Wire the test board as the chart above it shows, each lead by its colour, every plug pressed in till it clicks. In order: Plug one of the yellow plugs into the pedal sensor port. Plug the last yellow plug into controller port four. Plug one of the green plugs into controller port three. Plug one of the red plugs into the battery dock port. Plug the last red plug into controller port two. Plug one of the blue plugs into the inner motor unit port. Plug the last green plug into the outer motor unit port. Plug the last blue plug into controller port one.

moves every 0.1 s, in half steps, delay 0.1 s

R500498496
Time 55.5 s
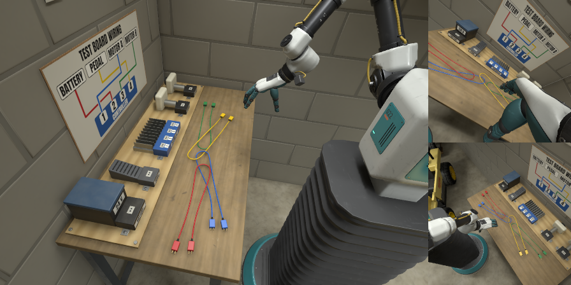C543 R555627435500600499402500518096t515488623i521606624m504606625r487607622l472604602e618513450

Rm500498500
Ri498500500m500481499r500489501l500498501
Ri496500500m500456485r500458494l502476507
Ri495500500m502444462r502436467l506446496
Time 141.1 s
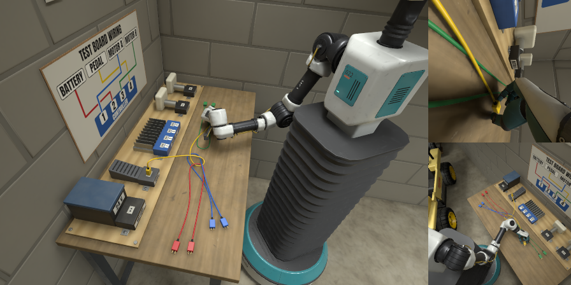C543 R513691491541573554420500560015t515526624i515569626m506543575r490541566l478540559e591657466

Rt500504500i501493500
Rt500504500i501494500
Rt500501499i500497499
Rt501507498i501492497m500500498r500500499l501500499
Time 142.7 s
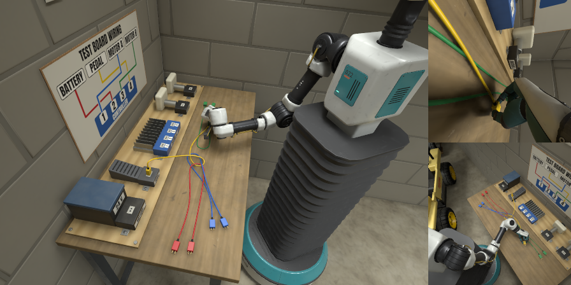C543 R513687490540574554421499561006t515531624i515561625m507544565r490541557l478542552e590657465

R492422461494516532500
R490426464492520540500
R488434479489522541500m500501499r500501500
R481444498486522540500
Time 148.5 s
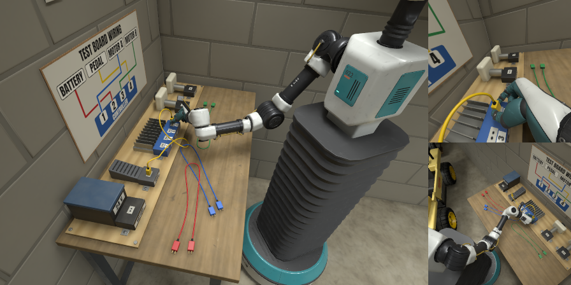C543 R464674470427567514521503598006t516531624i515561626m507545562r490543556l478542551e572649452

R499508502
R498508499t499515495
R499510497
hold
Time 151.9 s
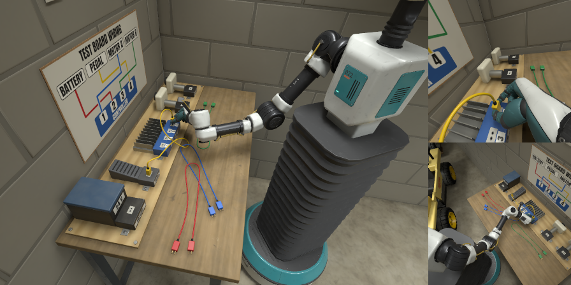C543 R464674470427566516521499598006t515532624i515561626m507545562r490543556l478542551e572649452

R499500502
R496500498
R500500496
R503502493
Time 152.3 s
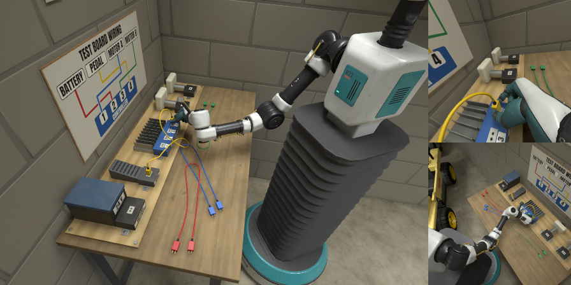C543 R463675470427566516521499598006t515532624i515561626m507545562r490543556l478542551e571648452

R509502495
R508502497
R504504500
R500506500
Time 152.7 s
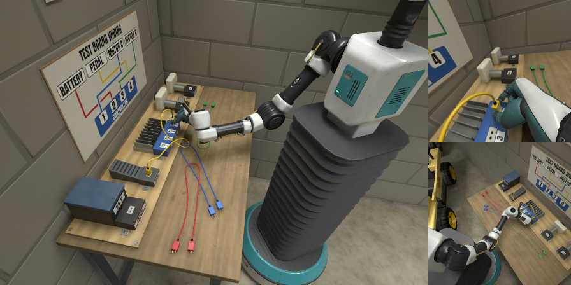C543 R464675470427566516521499598006t515532624i515561626m507545562r490543556l478542551e572649452

R498508499
R499510497
hold
Rt499514496i503483494
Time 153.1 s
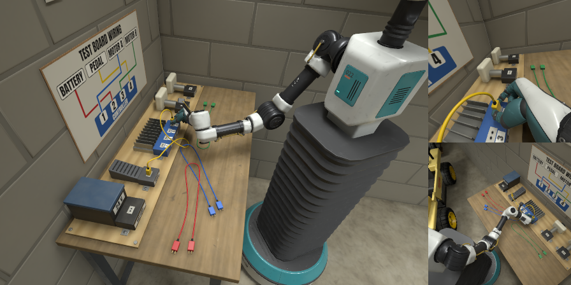C543 R464675470426566516521499598006t516532624i515561626m507545562r490543556l478542551e572649452

hold
hold
R502510496t501525491i505474489m500500501l500499501
Rt503537482i507463479
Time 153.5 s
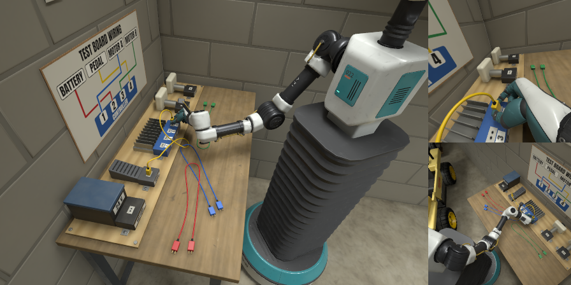C543 R464675470426566516521499598006t516531624i516561626m507545562r490543556l478542551e572649452

R501514498499492497500t503539481i508462478
R501514498499488497500i508461477l501500500
R502516496499504497500i508461477
R502518492499520497500m500500499
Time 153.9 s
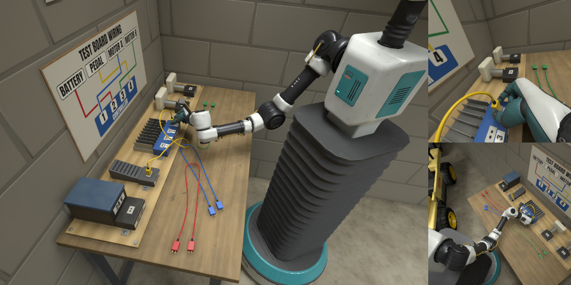C543 R464676470426566513517499599005t516533624i516561625m507545563r490543556l478541551e573649453

R501520494499506497500
R499524497499486497500
R500526496499494497500t504538480
R502528492499514497500
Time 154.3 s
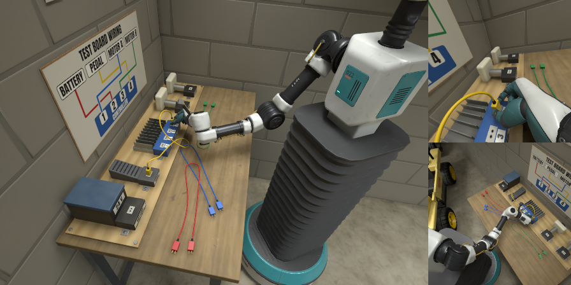C543 R464676470425565514518499598005t517533624i516561625m507545562r490543556l478541551e572649452

R500532491499508497500
R497534492498490495500
R499534493498490495500
R499518493499502497500
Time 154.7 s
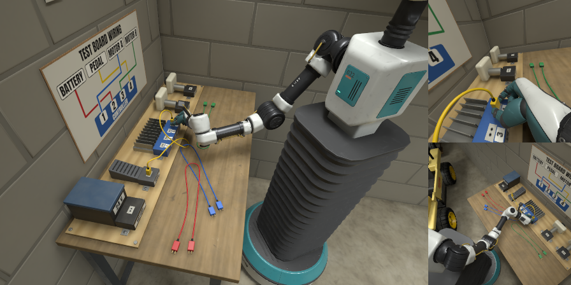C543 R464679469426565515519499598003t518536623i516563626m507545562r490543556l478541551e572649451

R500512496
R499508497497500496500
R501506498
hold
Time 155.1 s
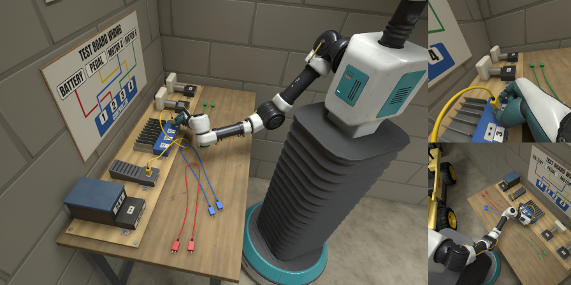C543 R464679469426566517521499598003t518536623i516563626m507545562r490543556l478541551e571648451

hold
R501500498t502527488i506467485
R500494500498500499500t500510497i501488497
R499494502t500499500i500501500
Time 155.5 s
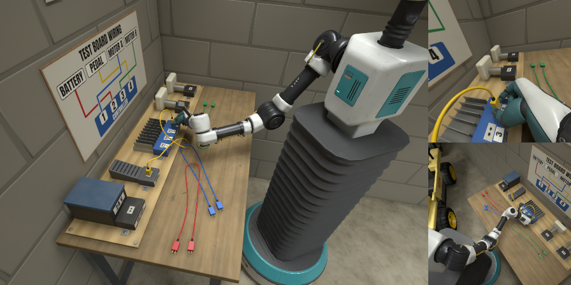C543 R464678469427566516521499598004t518535623i515563626m507545562r490543556l478541551e572649451

R499494502t500497500i500503500
R501484503t501496500i501505500
R502474501
R504466500i500502500
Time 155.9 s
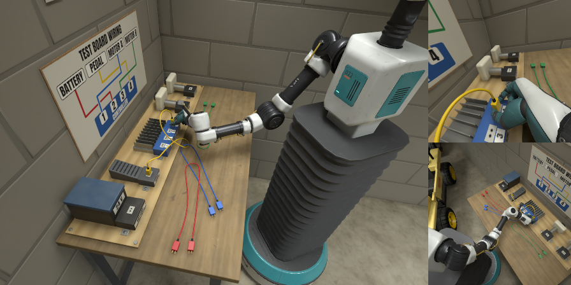C543 R464676470427566515521500598011t518530623i516568626m507545562r490543556l478541551e572649452

R505466498t500499500m500500501
R504468497t498498500m500499505r500498504l500499504
R504470497t498498501i500499500m500499508r500499504l500499503
R503478499t498498501m499499509r500500505l501498504
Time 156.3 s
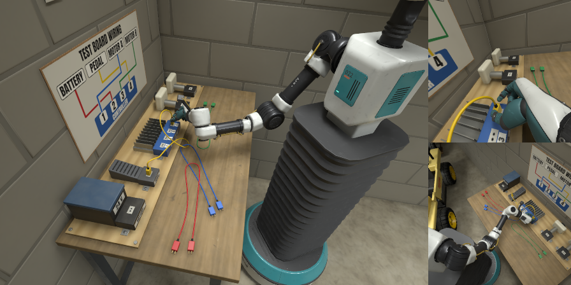C543 R464671470427566515521500598012t517529623i515568626m507544565r490542558l478541553e572649452

Rr500499504l501499504
Rt499499500m500500504r500499505l501499504
Rm500500502r500498504l500500503
Rr500500502
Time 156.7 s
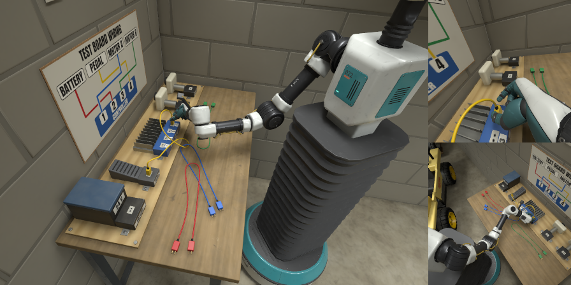C543 R464670470427566515521500598013t516527624i516568626m506543573r490540564l479539558e571649452

Rt499504500i500493499m500500501r500500501l500500501
Rr500500501
hold
Rt500504500i500495500
hold
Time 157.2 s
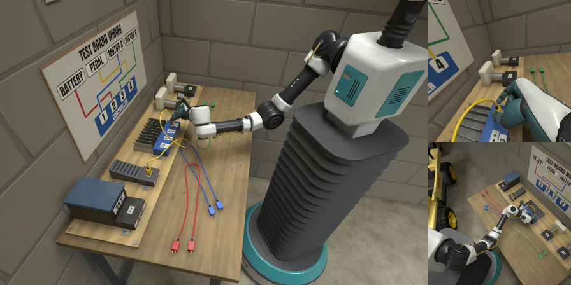C543 R464670470427566516521500598006t515531624i516561625m506543574r490540566l479539559e571649452

Rt500504500i500496500
Rt500504500i501495500
Rt500504500i501495500
Rt500504500i501495500
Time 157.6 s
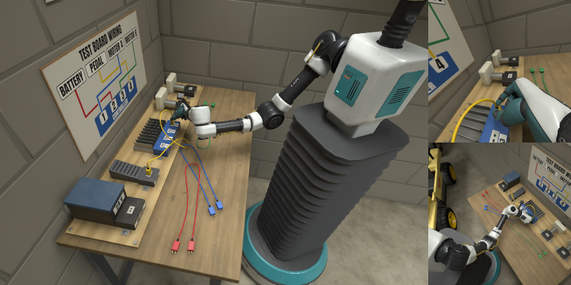C543 R464670470427566516521500598000t515535624i516557625m506543574r490540566l479539559e571649452

R503496499498500499500t500504500i501494499
Rt500504500i501494499
Rt500504500i501494499
Rt500505500
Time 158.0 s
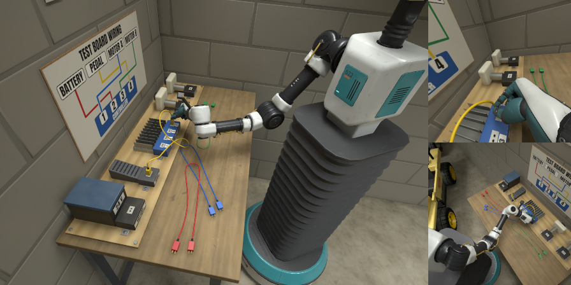C543 R464669470427567515521501598000t515538625i517554626m506543574r490540566l479539559e571649452

Rt500507500i500498500
Rt500508499
Rt500505499i500496499
R501498498t500509496i501488496m500500499r500500499l500500499
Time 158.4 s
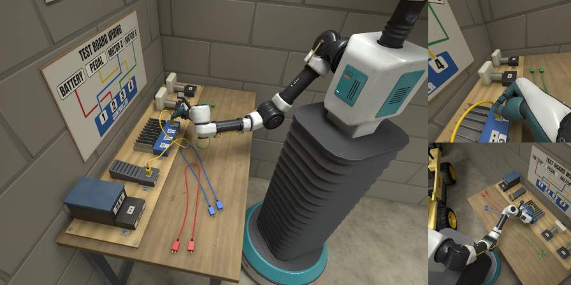C543 R464669470427567515521501598000t516541626i517555626m506543574r490540566l479539559e571649452

Rt501515494i503481493m500500497r500500497l501500497
R500504500t502519492i504478491
R501508498m500500497r500500497
R502512496m500500497r500500497l501501498
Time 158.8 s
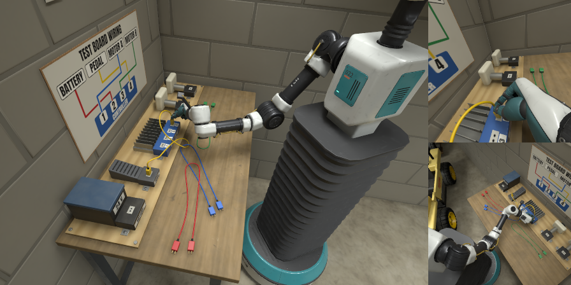C543 R464669470427567515521501598000t515542625i516552626m506543572r490540564l479539557e571648452

R502518496m500500497l501500498
R502522496m500500497r500500497l500500498
R504526497m500500497r500500497l500500498
R504528497m500500497l500500498
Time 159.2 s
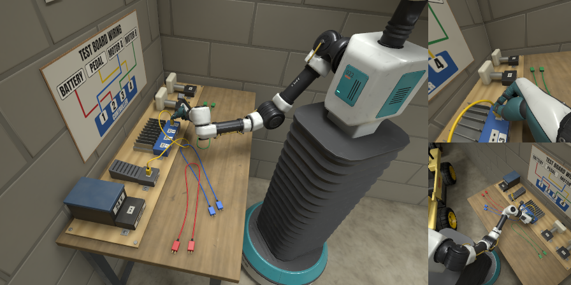C543 R464671470426566515521501598000t518543624i517552626m506543568r490540560l479539554e572649452

R504534497m500500497r500501497l500501498
R502536496m500500497
R504540497m500501498l500501499
R503540499r499501499l500501499
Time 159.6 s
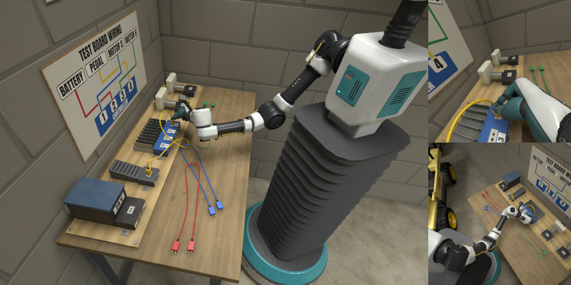C543 R465671470425564516521500598000t518543624i517552626m507543564r490540557l479540552e572649452

R502540501m500502499
R499538502r500501499l500501499
Rr500502499
R498536499
R496532498
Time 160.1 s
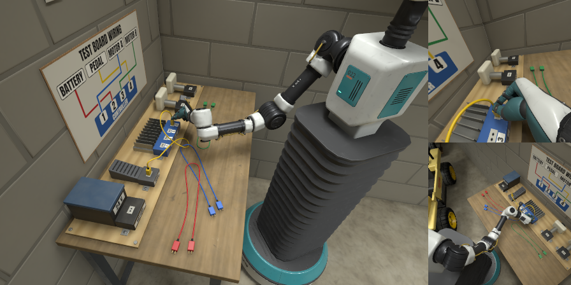C543 R465672470425564516521500598000t519543625i518552626m506545563r490542556l478542551e572649452

R498524499
R498514499
R498508499
R498502499
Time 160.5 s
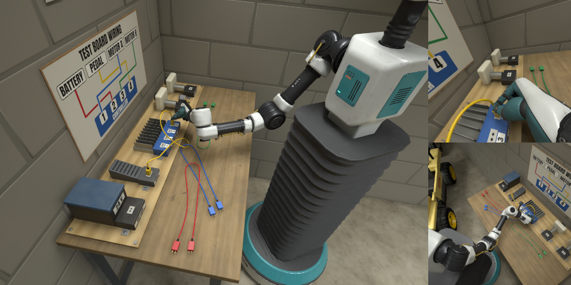C543 R465671470426565515521501598000t518543624i517552626m506545563r490543556l478542551e572649452

hold
R499502497
hold
hold
hold
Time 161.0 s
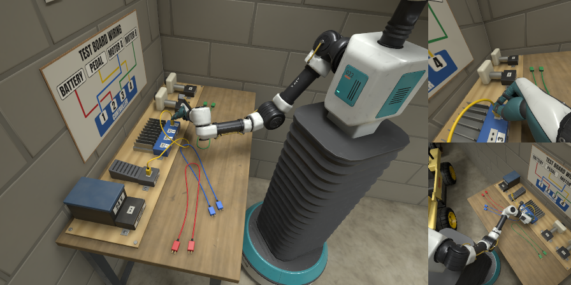C543 R465671470427566515521501598000t517543624i517552626m507545563r490543556l478542551e572649452

R500498500t500514494i503484493m500499501r500500501l500500501
R500494500t499501498i501497498m500499505r500498503
Rt499485500i499513500m500497508r500498505l501498505
R501492498t498480500i498519500m500499507r500498508l501497507
R518478495t499478501i498520500m500500506r500499507l501498506
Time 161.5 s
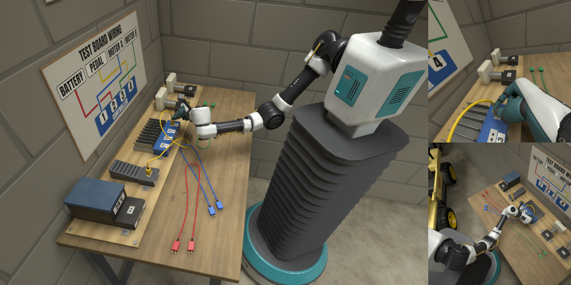C543 R465671470427567515521501598000t516537624i517557625m507543569r490541560l478540554e572649452

R538462494t499488500i499511500
R549442512503496495500t500497500i500503500r500500502l500500502
R547430540506494487500m500500502
R530426576510486478500
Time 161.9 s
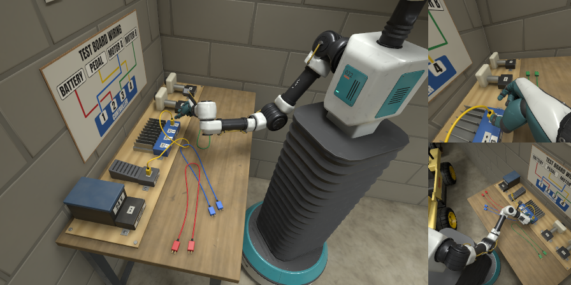C543 R471663471428568514519499598021t515521624i515572626m507544573r490540566l479539559e576651453

R511434598514480471500
R501434605518474467500
R503432597522470464500
R509434579524466463500
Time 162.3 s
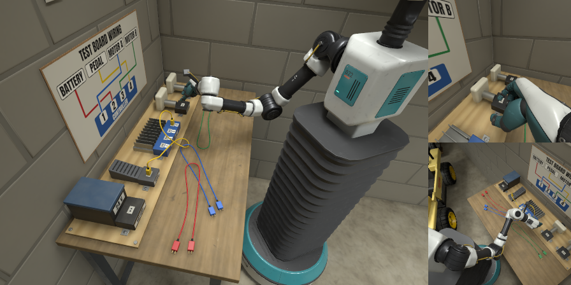C543 R474651490441580512503487599020t515522624i515571626m507543574r490540566l479539559e574650470

R515442562526466464500
R520456547528466465500
R521468534530466465500
R525490523530466465500
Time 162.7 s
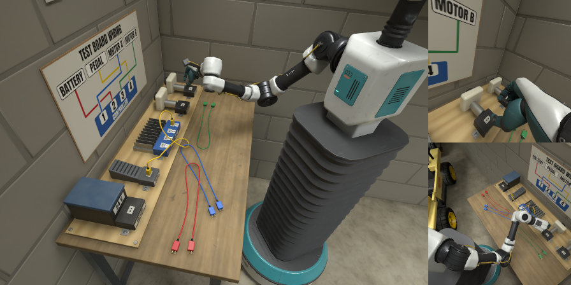C543 R478641503461591517471470591020t515522624i515571626m507543574r490540566l479539559e572643490

R527506513531466466500
R530528501532468469500
R534546494532468469500
R536562488531468466500
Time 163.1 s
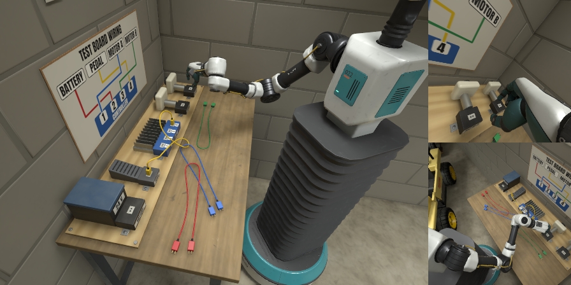C543 R483644506475592528448462576020t515522624i515571626m507543574r490540566l479539559e576644494

R538570489531466466500
R538572494530466465500
R538574500528466465500
R533566509526468464500
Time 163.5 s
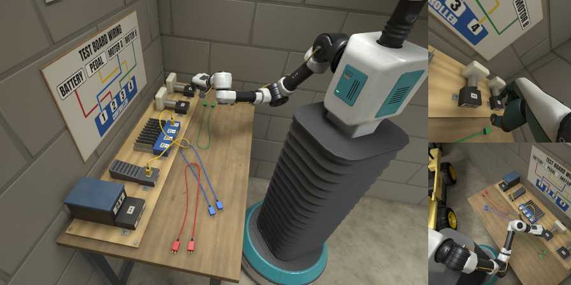C543 R492660505490588546421465550020t515522624i515571626m507543574r490540566l479539559e590649494

R531560515524466463500
R526550521524464463500
R522544528523464465500
R518538537522466464500
